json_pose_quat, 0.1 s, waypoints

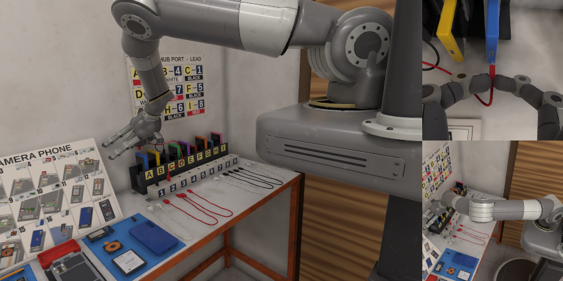R 818 24 975, 65 0 -76, 2 100 1, 1, tips 0 -14 157, 30 126 155, 0 11 160, -30 126 156. Base. Camera -108 535 1267, 68 -68 -27, -72 -70 -4
{"arm": {"position": [0.818, 0.024, 0.975], "rotation": [0.348, 0.011, 0.937, 0.002], "gripper": 0.001, "thumb": [0.000, -0.014, 0.157], "index": [0.030, 0.126, 0.155], "middle": [0.000, 0.011, 0.160], "ring": [-0.030, 0.126, 0.156]}, "base": [0.000, 0.000, 0.000]}

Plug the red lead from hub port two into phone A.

{"arm": {"position": [0.817, 0.022, 0.968], "gripper": 0.000, "thumb": [0.000, -0.002, 0.150], "index": [0.030, 0.125, 0.156], "middle": [0.000, -0.011, 0.146], "ring": [-0.030, 0.127, 0.156]}}
